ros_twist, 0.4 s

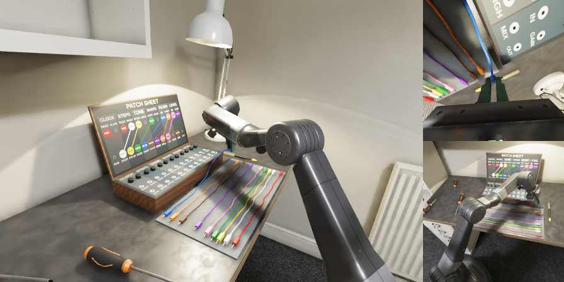R 792 -166 824, 27 -38 -89, 96 18 22, 10. Camera 66 427 1183, 78 -52 -33, -54 -84 5

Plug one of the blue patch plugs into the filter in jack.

twist: {linear: {x: -0.048, y: 0.084, z: 0.019}, angular: {x: 0.88, y: -0.28, z: -0.65}}
gripper: {position: 0.000}
